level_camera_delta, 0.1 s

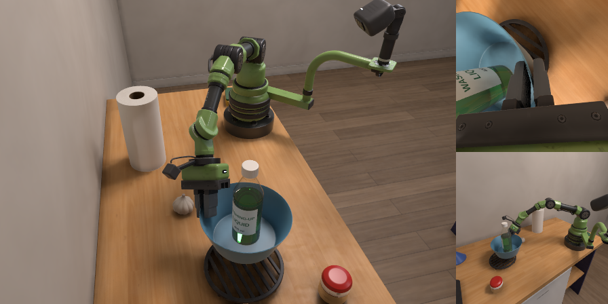R -45 583 525, 4 77 -63, -88 33 34, 8. Camera 707, 0 62 78, 100 0 0

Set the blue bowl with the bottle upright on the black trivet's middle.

R501504482499514498492
